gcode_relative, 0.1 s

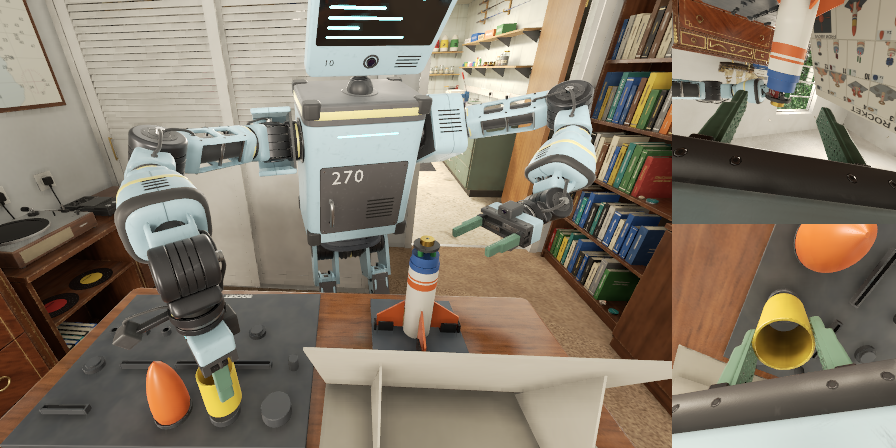R 554 -389 96, 0 0 -100, -89 -45 0, 55. L 448 116 207, 18 -97 -17, 98 18 0, 76. Base. Camera 910 -275 521, -87 20 -45, 23 97 -2

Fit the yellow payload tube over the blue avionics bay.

T1 G91 G1 X-2.4 Y12.6 Z18.5 A0.2 B-0.1 C0.6 S47.2
